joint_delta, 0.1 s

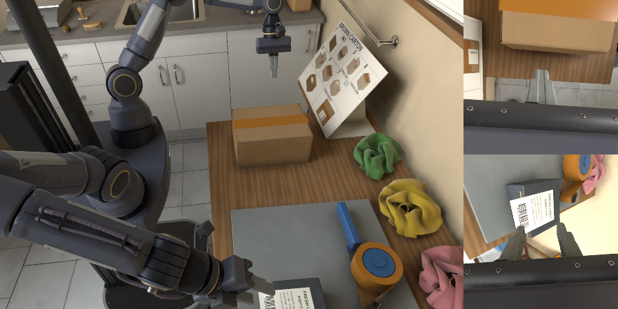R joints 121 25 85 116 -24 18 -123, 398 -488 1030, 68 -2 -73, 73 -3 68, 46. L joints 17 38 23 67 -14 78 -86, 565 226 1078, -1 -34 -94, -100 1 0, 0. Torso joints 562. Base. Camera 351 -725 1657, 4 71 -71, 99 -10 -5

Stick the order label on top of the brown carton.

R505613465552447372444500 L500500500500500500500501 B500500500
